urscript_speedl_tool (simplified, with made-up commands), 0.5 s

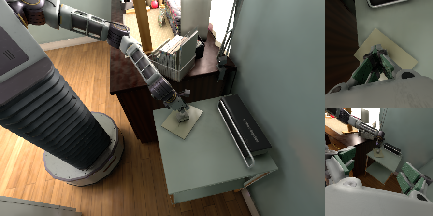R -461 350 119, 74 31 59, 62 4 -79, 112. L 60 661 487, 45 87 18, 34 1 -94, 0. Camera 756, -7 80 60, 100 8 0

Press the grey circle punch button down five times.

right: speedl(in_tool([0.000, 0.000, 0.000, 0.00, 0.00, 0.00]), a=5)
right: rq_move(0)
left: speedl(in_tool([-0.022, 0.000, 0.036, 0.00, 0.00, 0.00]), a=5)
left: rq_move(255)
